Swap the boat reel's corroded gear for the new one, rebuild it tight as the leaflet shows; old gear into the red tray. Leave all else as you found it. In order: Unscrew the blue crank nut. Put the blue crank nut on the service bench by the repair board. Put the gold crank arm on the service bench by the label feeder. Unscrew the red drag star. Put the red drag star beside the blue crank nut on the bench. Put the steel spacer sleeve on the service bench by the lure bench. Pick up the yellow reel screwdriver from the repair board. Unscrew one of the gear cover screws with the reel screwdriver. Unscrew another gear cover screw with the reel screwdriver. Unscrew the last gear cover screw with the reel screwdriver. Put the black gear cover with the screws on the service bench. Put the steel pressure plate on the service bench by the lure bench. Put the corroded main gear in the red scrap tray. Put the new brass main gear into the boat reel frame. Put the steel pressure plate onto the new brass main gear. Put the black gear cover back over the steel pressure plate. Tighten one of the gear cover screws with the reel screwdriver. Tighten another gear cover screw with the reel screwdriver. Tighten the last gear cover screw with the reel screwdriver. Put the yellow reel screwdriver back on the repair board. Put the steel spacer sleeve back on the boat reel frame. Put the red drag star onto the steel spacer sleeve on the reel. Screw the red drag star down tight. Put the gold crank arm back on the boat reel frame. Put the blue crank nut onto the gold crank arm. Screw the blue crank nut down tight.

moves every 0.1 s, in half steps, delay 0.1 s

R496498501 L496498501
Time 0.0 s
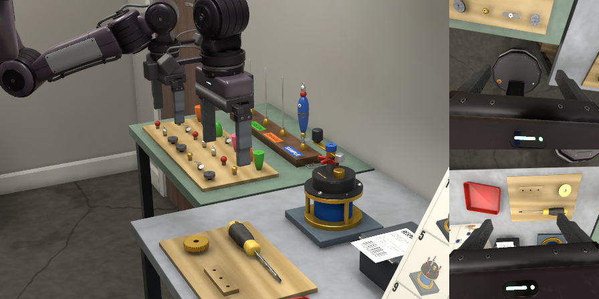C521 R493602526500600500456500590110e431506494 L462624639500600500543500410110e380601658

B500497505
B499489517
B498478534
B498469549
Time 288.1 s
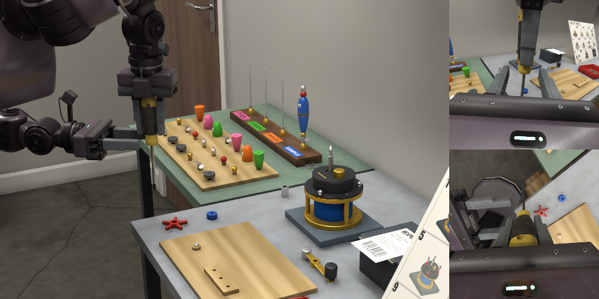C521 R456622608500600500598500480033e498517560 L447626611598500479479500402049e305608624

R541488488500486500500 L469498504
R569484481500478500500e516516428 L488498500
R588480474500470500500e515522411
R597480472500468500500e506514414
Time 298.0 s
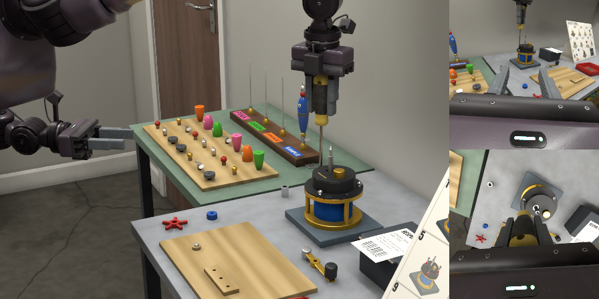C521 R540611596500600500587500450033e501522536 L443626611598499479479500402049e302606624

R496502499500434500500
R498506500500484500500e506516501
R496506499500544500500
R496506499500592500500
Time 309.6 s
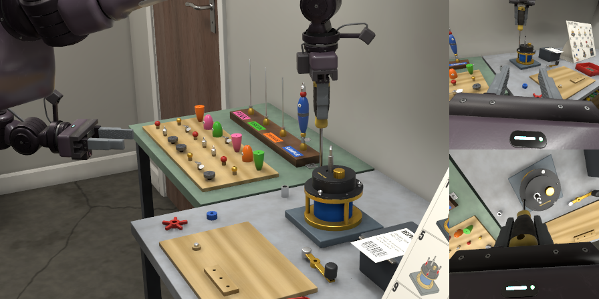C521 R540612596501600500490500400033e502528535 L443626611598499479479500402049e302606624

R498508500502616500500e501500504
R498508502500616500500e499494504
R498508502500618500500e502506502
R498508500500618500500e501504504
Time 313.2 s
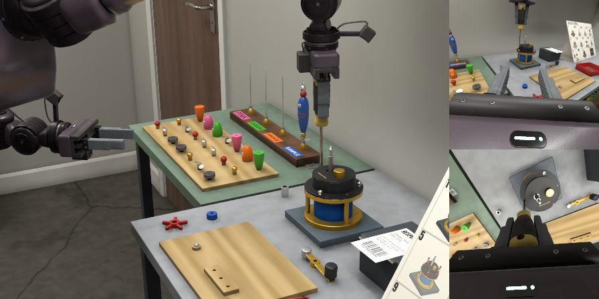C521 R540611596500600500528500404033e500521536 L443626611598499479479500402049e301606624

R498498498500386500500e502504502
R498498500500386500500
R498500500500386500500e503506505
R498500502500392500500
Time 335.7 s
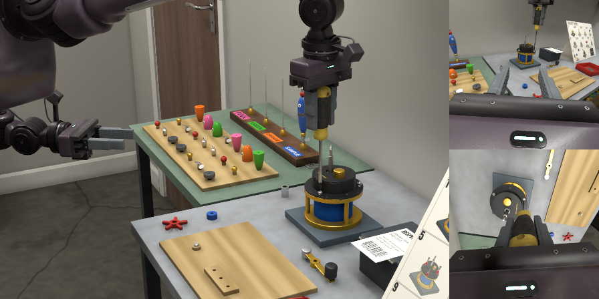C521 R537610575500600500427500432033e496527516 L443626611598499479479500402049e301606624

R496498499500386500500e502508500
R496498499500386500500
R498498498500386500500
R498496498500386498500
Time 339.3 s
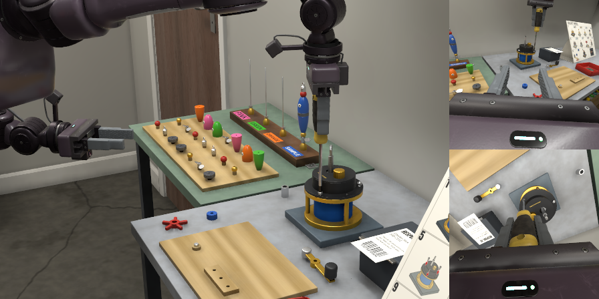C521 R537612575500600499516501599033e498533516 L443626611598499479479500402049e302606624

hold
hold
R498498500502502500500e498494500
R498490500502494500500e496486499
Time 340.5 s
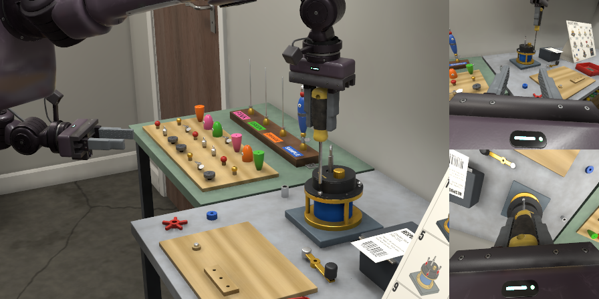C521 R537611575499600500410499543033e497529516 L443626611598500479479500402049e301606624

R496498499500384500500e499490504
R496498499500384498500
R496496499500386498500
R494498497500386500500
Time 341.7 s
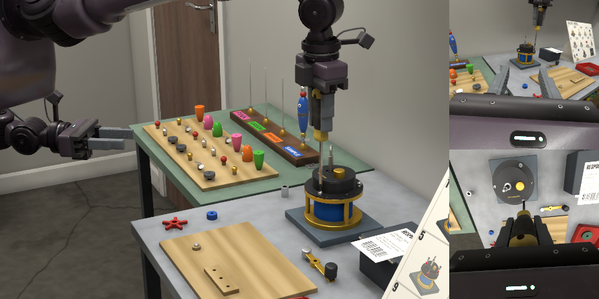C521 R537611575500600500557500418033e496527515 L443626611598499479479500402049e302606624

R498500500500386500500
R498502498500394500500
R498504500500434500500
R496506499500484500500
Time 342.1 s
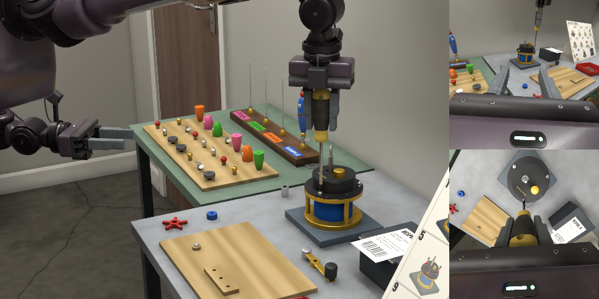C521 R537612575500600500597500477033e497529515 L443626611598499479479500402049e301606624

R496506499500544500500
R496506499500592500500e502502502
R496506499500612500500
R496506499500616500500
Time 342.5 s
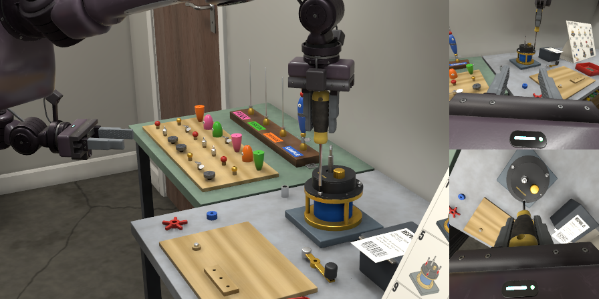C521 R537612575500600500583500445033e497529515 L443626611598499479479500402049e302606624

R496506499500618500500
R496506499500618500500e502504502
R496506499500616500500
R496506501500616500500
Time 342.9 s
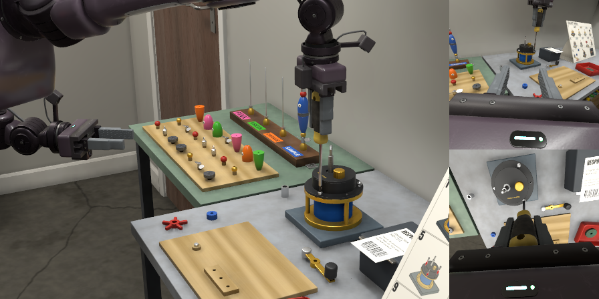C521 R537612575500600500522500402033e497530515 L443626611598499479479500402049e302606624

R498506502500618500500
R498506500502618500500e502504502
R498506500502616500500
R498506502502616500500
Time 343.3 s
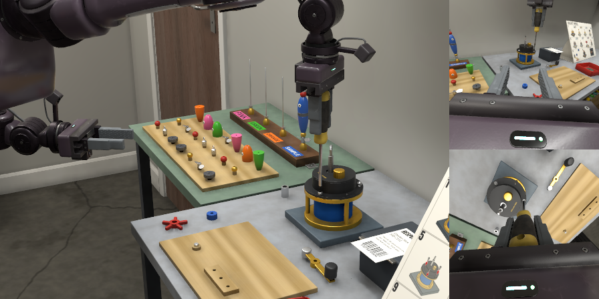C521 R537612575500600499439499421033e497531516 L443626611598499479479500402049e302606624

R498506502502618500500
R498506502502618500500e500506498
R498508502502616500500
R498508502502616500500e500500500
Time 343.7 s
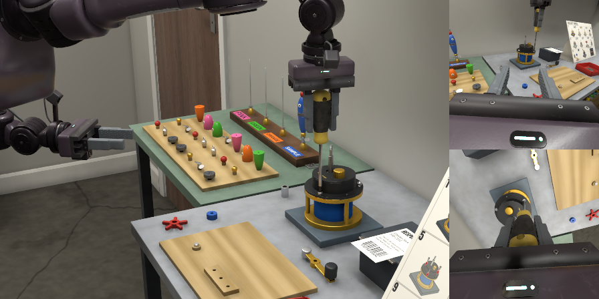C521 R537612575500600500400500506033e498533516 L443626611598499479479500402049e302606624

R498508500502618500500
R500508500502618500500
R500508500502616500500e500506498
R498508500502616498500e498498498
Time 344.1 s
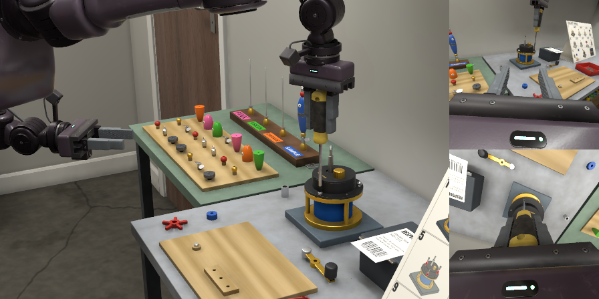C521 R537612575500600499432500574033e498533516 L443626611598499479479500402049e302606624

R498508500502618498500e498498498
R498508500502610498500
R498508500502568498500
R500508500502524500500
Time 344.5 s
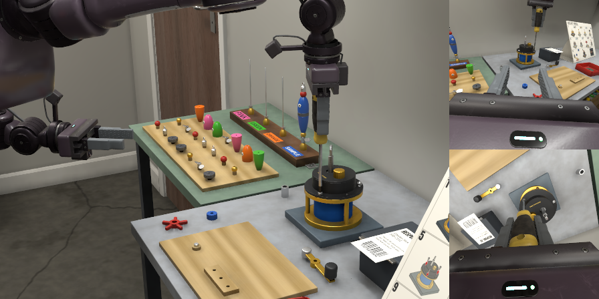C521 R537612575500600499516501599033e498533516 L443626611598499479479500402049e302606624

hold
R498508500
R498506500
R498496500e497494495
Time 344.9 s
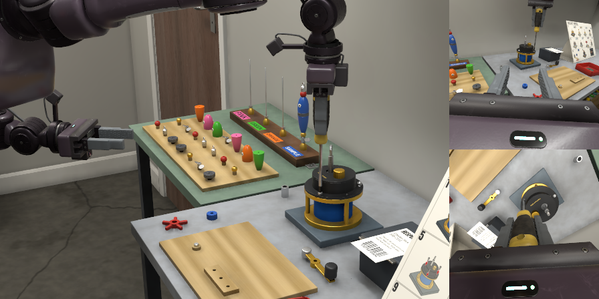C521 R537612575500600500521501598033e498533516 L443626611598499479479500402049e302606624

R498488500502494498500e496482499
R498486502500454498500e497480504
R496488501500408498500e499488504
R494494501500388500500e500494502
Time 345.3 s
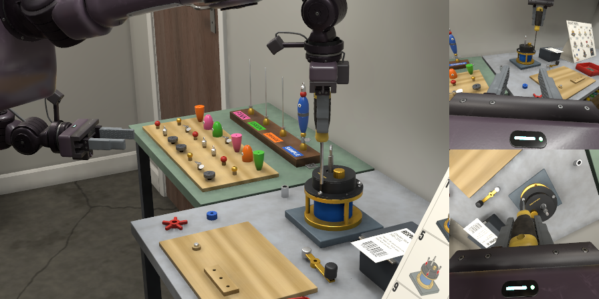C521 R538611575500600500496500600033e497530515 L443626611598500479479500402049e301606624

R496498501500386500500
R496498499500386500500
R496498499500386500500e499490504
R496498501500386500500
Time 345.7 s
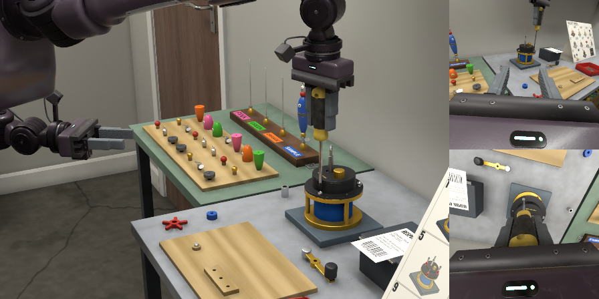C521 R537611575500600500428499570033e497530515 L443626611598499479479500402049e301606624

R496496501500386498500
R494496499500386498500e499490504
R496498497498386500500
R496498499498384500500
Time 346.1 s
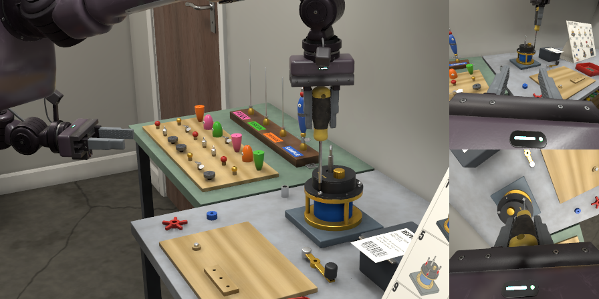C521 R537611575500600500402500479033e497527516 L443626611598499479479500402049e301606624

R496498499500386500500
R496496499502386500500
R496498497500384500500
R496498497500384500500e502508500
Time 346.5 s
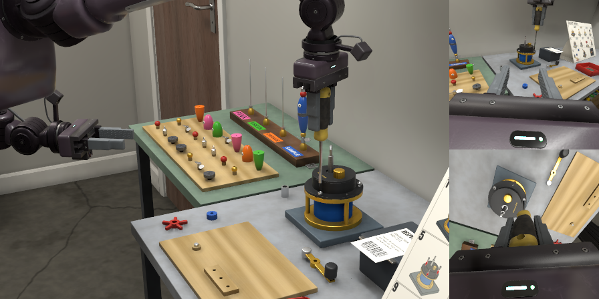C521 R537611575499600500453500412033e497527516 L443626611598499479479500402049e302606624

R496498499500386500500
R496498497500386500500
R498496498500386500500
R498496500500386500500
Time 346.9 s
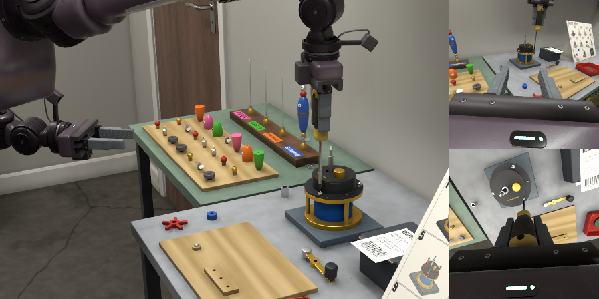C521 R537611575500600500527500404033e497528516 L443626611598499479479500402049e301606624

R498498500500384500500
R498500500500384500500
R498502500502394500500
R498504500502434500500
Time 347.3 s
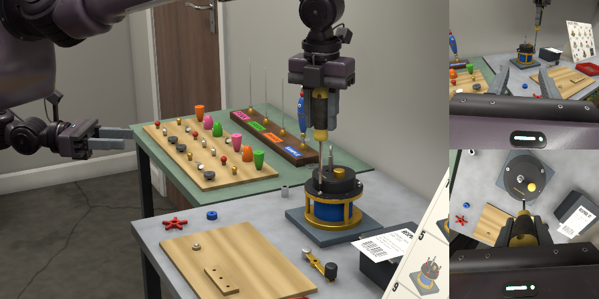C521 R537611575500600500595500468033e497528515 L443626611598499479479500402049e301606624

R498506500500476500500
R498506500
R496504499500508498500e502512498
R496506499500550498500e503518496
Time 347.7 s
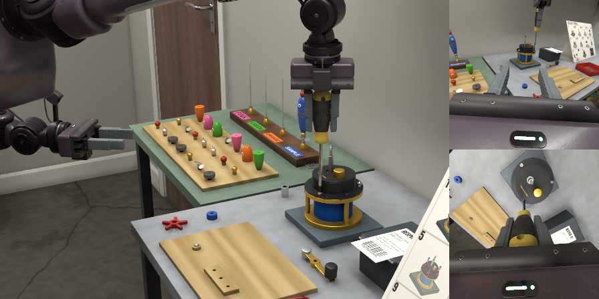C521 R537612575500600500599500488033e497528516 L443626611598499479479500402049e301606624

R496506499500592500500
R498506500500612500500
R496508499500616500500
R496508499500618498500e501510496
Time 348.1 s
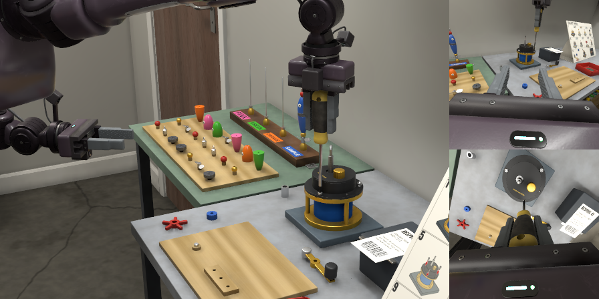C521 R537612575500600499577500436033e497531516 L443626611598499479479500402049e302606624

R496508499502618498500e500504498
R498508500502618500500
R498508500502616500500
R498508502500616500500
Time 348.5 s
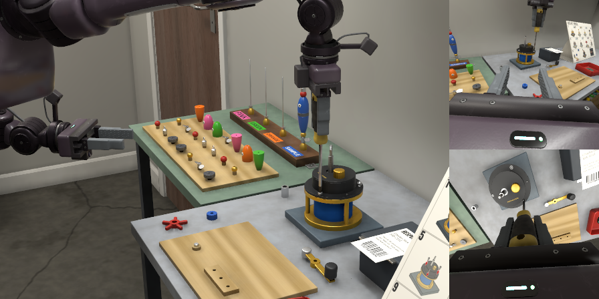C521 R537612575500600500500500400033e497532515 L443626611598499479479501402049e302606624

R498508502500616500500
R498508502502616500500e500502500
R498508500502618500500e498500498
R498508500502618498500e499504496
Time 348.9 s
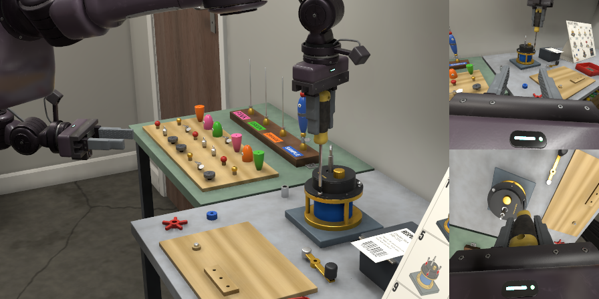C521 R537612575500600499417499444033e498532516 L443626611598499479479500402049e302606624

R498508502502616500500e500504498
R498508502502616500500e500506498
R498508502502616500500e499504496
R498508500502618500500e499504496
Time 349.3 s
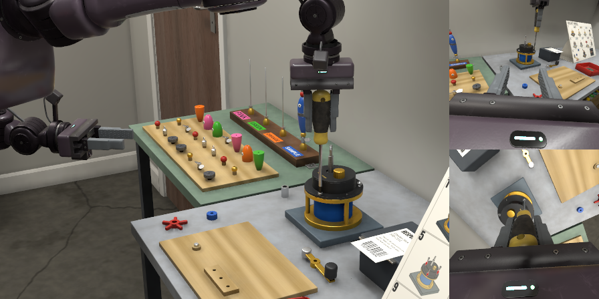C521 R537612575500600499404500528033e498533516 L443626611598499479479500402049e302606624

R500508500502616500500e500504498
R498508500502616500500e500506498
R498508500502618498500e499504496
R498508500502616498500e499504496
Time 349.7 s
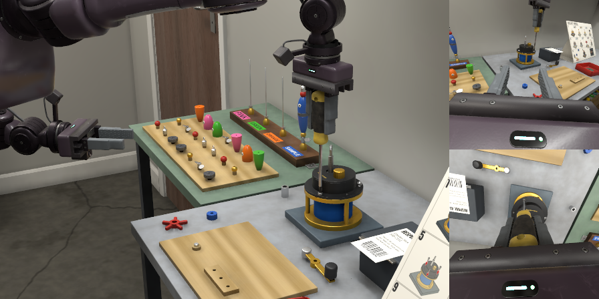C521 R537613575500600499459500591033e498533516 L443626611598499479479500402049e302606624

R500508500502608500500e499504496
R500508500502568500500
R498508500502526498500
hold
